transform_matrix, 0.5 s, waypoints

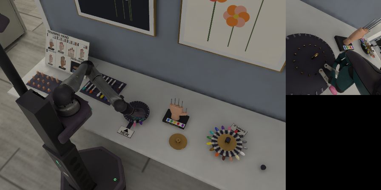R 366 -261 49, -4 -5 -100, 79 -61 0, 1, tips 18 35 106, 19 57 108, 6 45 63, -10 42 56, -22 42 51. Base. Camera -384 -880 1501, 50 39 -78, 57 -82 -4
matrix: 0.612 0.790 -0.040 0.366 0.789 -0.613 -0.046 -0.261 -0.061 -0.003 -0.998 0.049; gripper: 0.001; thumb: 0.018 0.035 0.106; index: 0.019 0.057 0.108; middle: 0.006 0.045 0.063; ring: -0.010 0.042 0.056; little: -0.022 0.042 0.051
base: 0.000 0.000 0.000

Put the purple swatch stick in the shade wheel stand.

matrix: 0.613 0.790 -0.031 0.367 0.789 -0.613 -0.034 -0.261 -0.046 -0.004 -0.999 0.040; gripper: 0.000; thumb: 0.018 0.039 0.104; index: 0.020 0.053 0.106; middle: 0.007 0.045 0.063; little: -0.021 0.041 0.052
